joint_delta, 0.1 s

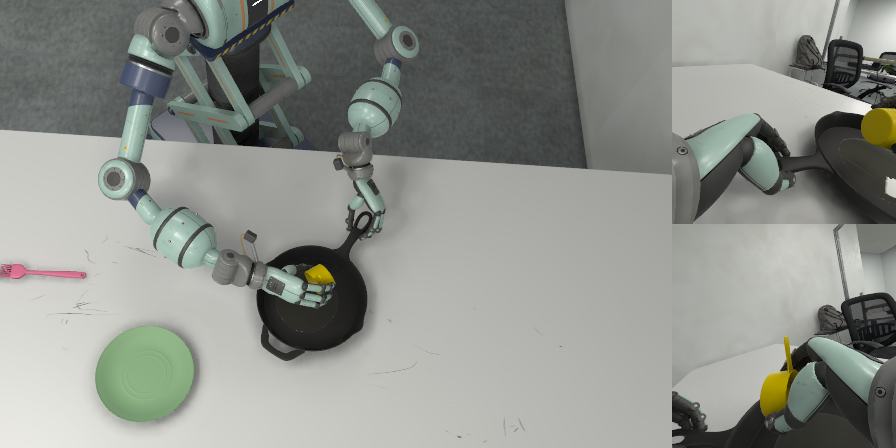R joints 38 51 -35 78 119 -29 -12, 675 -295 111, 28 79 -55, 93 -8 36, 60, tips 15 6 124, 21 81 125, 4 82 125, -12 82 121. L joints 62 11 -76 85 -158 60 -73, 629 -122 54, 15 -61 -78, -97 -25 0, 22, tips 15 -30 124, 21 -67 126, 4 -66 125, -12 -61 122. Torso joints 308. Camera 1009 -766 1685, -24 34 -91, 69 72 9

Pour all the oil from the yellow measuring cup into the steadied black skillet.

R560526428520416491556485t498515499i500496499m500492498r500496500 L500500500500501500500486t501488496i500509498m500505498r500500500
